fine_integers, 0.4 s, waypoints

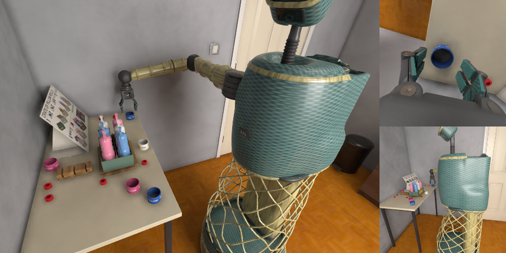R 479 -844 78, 1 -1 -100, 100 -9 1, 78. Base. Camera 743 433 737, -44 -72 -54, -87 49 5
47852,-84405,7807,23145,21100,29,7790,0,0,0

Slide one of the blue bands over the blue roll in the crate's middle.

47624,-84228,5689,25195,18662,45,7789,4,7,2
